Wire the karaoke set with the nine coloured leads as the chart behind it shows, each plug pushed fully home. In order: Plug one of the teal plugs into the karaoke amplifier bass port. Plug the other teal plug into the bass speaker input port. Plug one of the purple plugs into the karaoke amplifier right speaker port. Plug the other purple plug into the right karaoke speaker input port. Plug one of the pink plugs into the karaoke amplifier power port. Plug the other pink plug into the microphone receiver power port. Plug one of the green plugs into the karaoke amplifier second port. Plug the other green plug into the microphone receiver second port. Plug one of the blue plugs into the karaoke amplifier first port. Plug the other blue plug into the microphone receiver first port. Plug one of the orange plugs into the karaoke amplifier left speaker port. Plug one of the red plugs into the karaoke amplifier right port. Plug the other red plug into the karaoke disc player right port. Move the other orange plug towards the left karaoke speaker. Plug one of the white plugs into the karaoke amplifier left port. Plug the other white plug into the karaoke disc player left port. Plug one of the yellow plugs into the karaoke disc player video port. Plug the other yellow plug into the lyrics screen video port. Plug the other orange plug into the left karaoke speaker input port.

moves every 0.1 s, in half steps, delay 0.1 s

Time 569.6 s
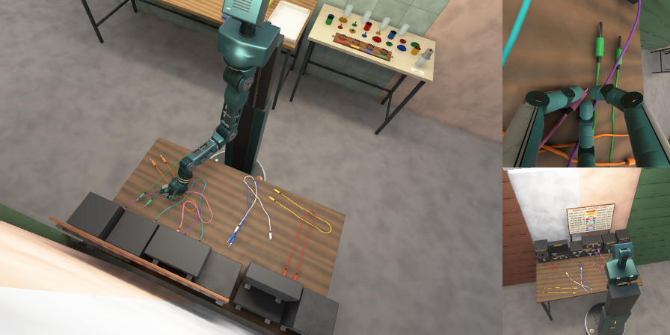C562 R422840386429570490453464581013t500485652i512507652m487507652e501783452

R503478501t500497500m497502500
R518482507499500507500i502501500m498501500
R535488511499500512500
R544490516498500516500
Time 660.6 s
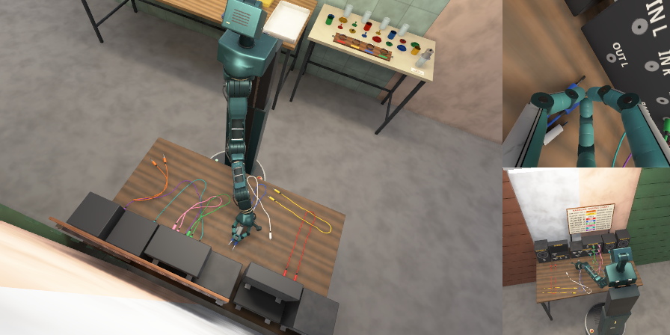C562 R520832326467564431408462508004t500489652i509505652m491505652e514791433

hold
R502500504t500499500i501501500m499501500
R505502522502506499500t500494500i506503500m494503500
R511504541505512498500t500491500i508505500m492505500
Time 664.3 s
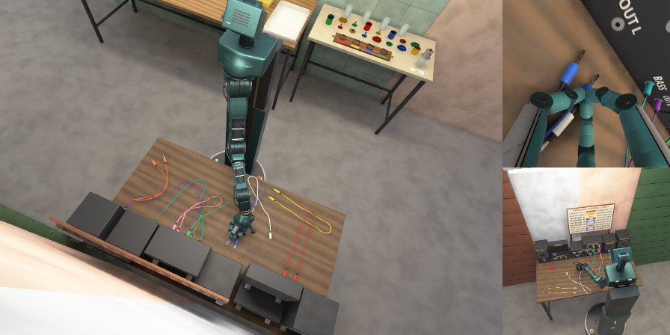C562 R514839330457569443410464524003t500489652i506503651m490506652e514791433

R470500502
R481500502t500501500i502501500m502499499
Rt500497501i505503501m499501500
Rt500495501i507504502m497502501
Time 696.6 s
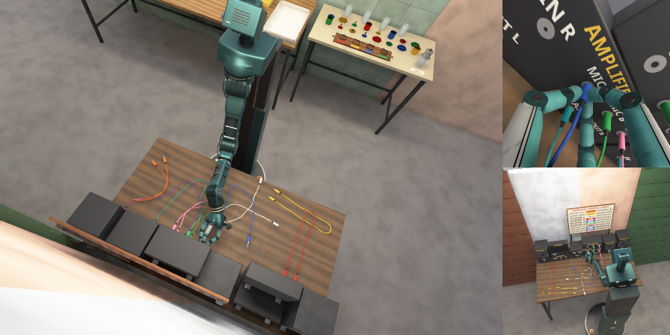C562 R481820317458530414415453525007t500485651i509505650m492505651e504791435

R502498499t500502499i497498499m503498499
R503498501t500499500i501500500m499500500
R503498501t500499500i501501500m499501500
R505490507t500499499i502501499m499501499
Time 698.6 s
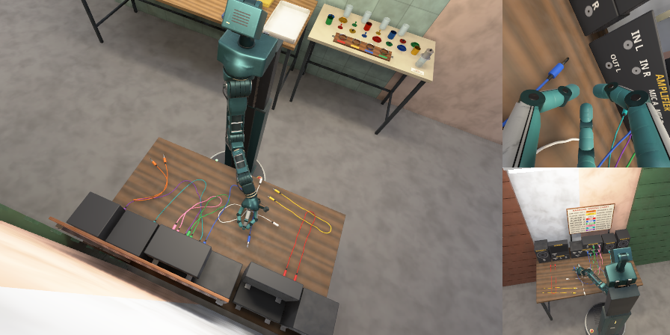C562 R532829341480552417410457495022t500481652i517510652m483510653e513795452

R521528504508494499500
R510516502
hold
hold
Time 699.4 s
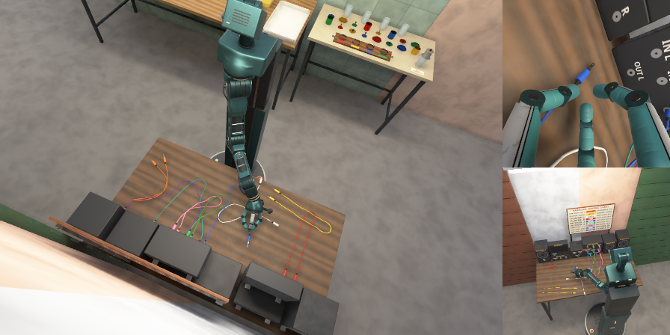C562 R536834339485558420410459488022t500481652i517510652m483510653e514795449

R502504464512498497500
R500510470508498499500
R498518475
R497522484
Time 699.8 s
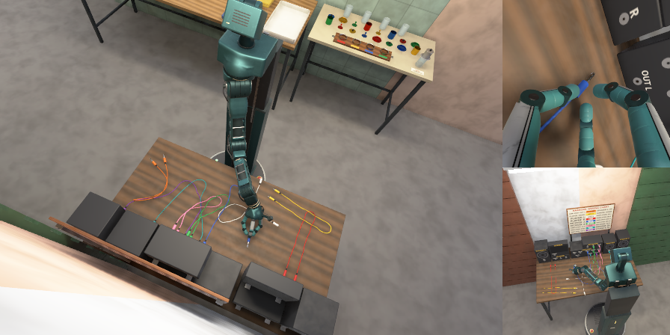C562 R537836332487564425409461483022t500481652i517510652m483510653e515793439

R499522492
R499516498
R500510500
R500506500
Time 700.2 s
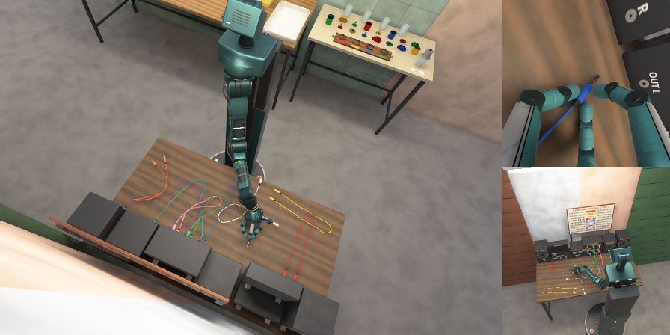C562 R536840330487564424409462483022t500481652i517510652m483510653e516792436

Rt500499501
hold
Rt500501501i498499500m502499500
Rt500504501i496498500m504498500
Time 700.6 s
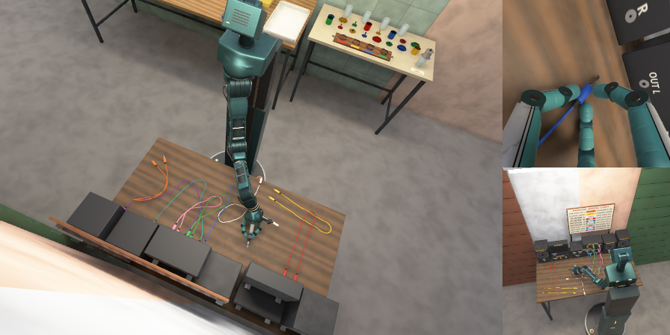C562 R536840330487564424409462483022t500482652i517510652m483510652e516792436

Rm504498500
Rt500504500i496498500m504497500
Rt500499500i496498500m500500499
Rt500503499i498499499m504498498
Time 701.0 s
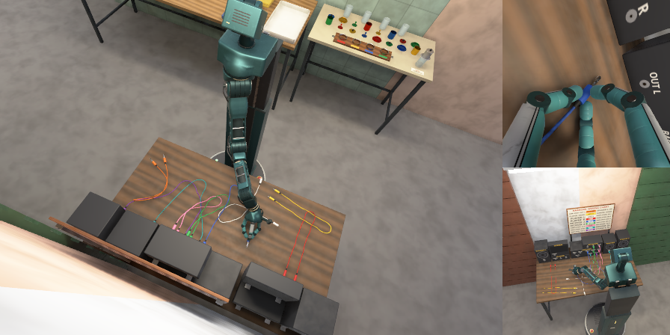C562 R537840330487564424409462483014t500485653i512507653m486508653e516792436

Rt500506497i495497496m508495496
Rt500509496i491495494m512493494
hold
R501496502t500506497i499499499m508496496
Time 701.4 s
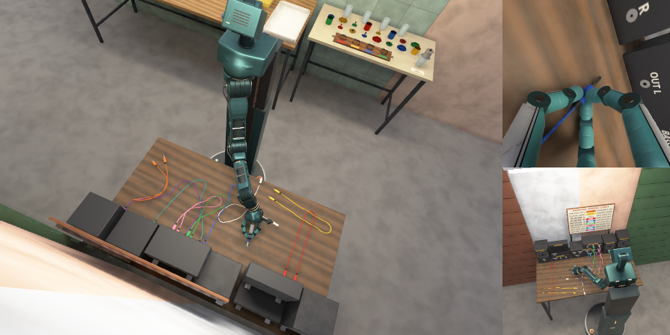C562 R536841330487564424409462483007t500486652i505503648m487508652e516792436

R501490502t500505498i503502502m506496497
R500480500i502501501m507496496
R499472498t500503499i503502502m505497498
R500466500t500504498
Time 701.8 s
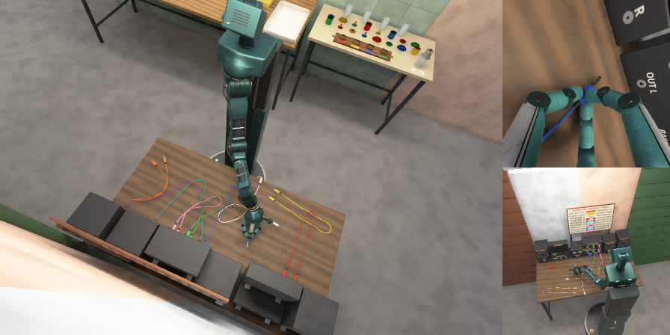C562 R536837331487564425409462483009t500486653i507504649m487508652e516792436

R500464500
R500476500
hold
hold
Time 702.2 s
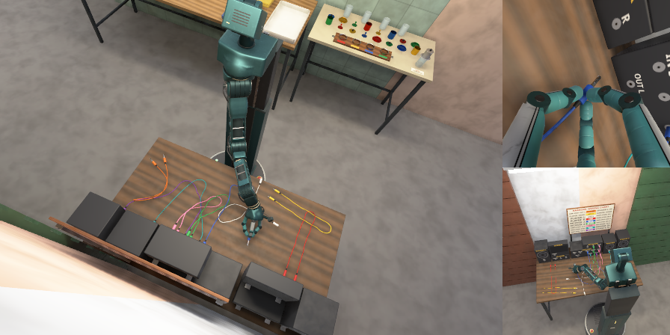C562 R536832331487564425409462483010t500486652i508505650m486508653e516792436

hold
R503478503500496500500
R507458506500490500500
R512452512500478500500
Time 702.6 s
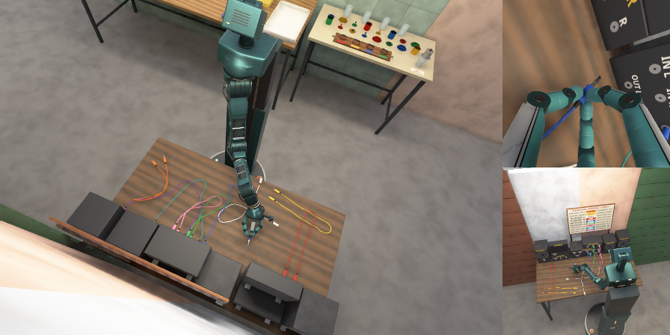C562 R537828331489564424410462480010t500486652i508505650m486508653e515792436

R519458518500470500500
R520468520500466500500m506496497
R521478519500466500500t500505498i499499499m507496496
R521484519499466498500t500506498i497499499m508495496
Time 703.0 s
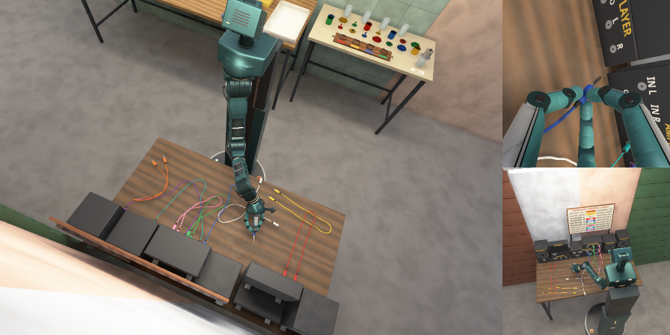C562 R541821335505564423416461462010t500486652i508505650m486508653e514792436

R521490519500466500500t500504498i501500500m505497497
R521494519500464500500
R521494519500466500500i501501501
R521498519500466500500m505497498
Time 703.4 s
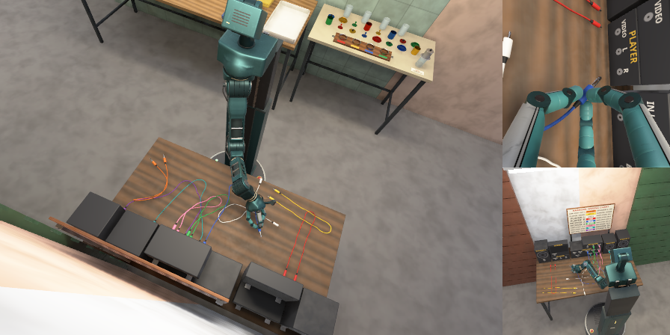C562 R547819339525564427429461441010t500486652i508505650m486508652e513792435

R521500519502466499500
R521502517502466499500
R521504517500466500500
R521508519500466500500
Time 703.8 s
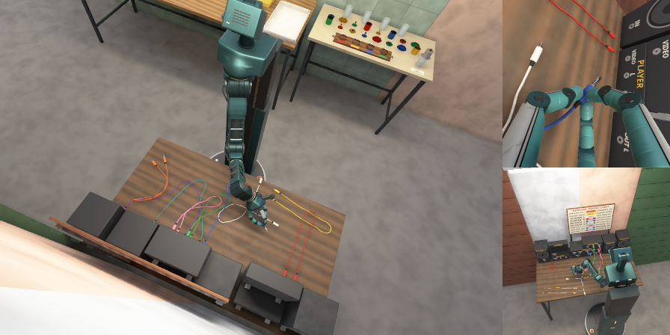C562 R553819344545564437448462424010t500486652i508505650m486508653e513790431

R523510518500466500500
R523516518500464500500
R522522516500466500500
R520532515501470502500
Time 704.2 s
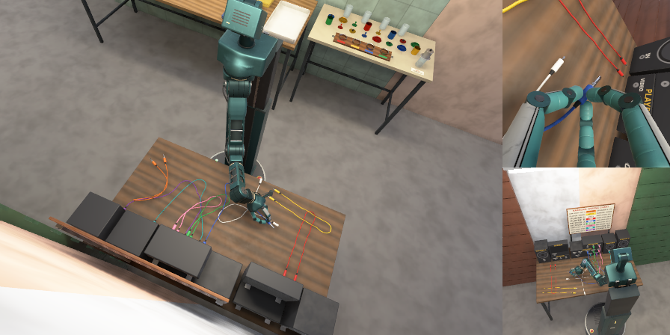C562 R557822348558563449467461414010t500486652i508505650m486508653e513789428

R515538513501476502500
R510538509500484500500
R506532504500492500500
R501520502
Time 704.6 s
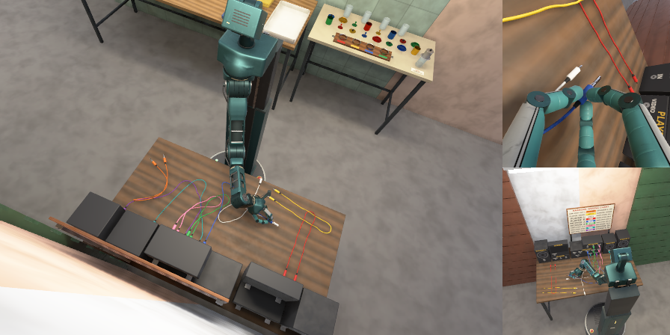C562 R560830351565564459481461410010t500486652i508505650m486508653e514787425

hold
hold
hold
R522504495
R544510490
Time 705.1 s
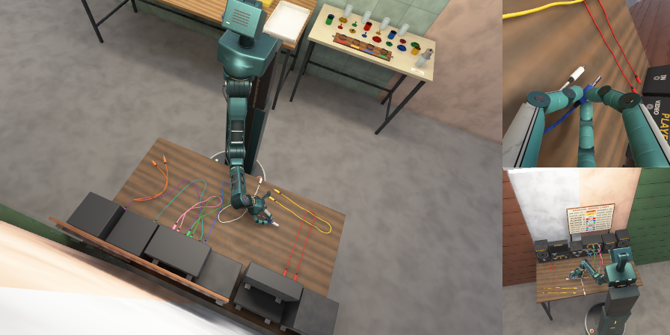C562 R561831351565564459481461410010t500486652i508505650m486508653e515787424

R550514489501498502500
R542516492
R530516493
R518518496
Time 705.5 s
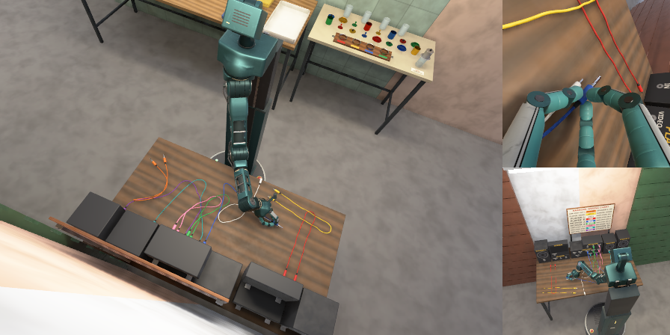C562 R571835349565565460483462409010t500486652i508505650m486508653e518785420

R508514499
R502512499t500503499m504497498
R500514500t500501500m501499500
R500514500t500499500m499500500
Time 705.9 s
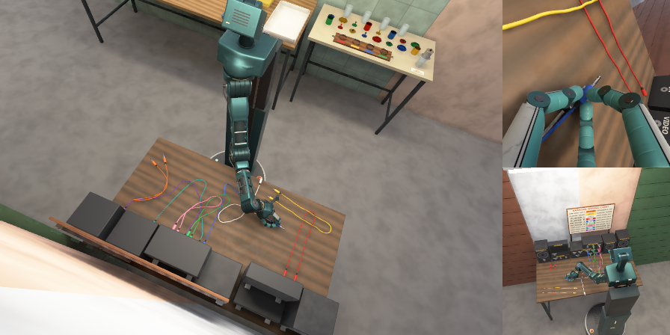C562 R572838348565565460482462409010t500486652i508505650m486508653e519784420

R502514499501500497500t500498500i501501500m499501500
R504508498498500496500
hold
hold
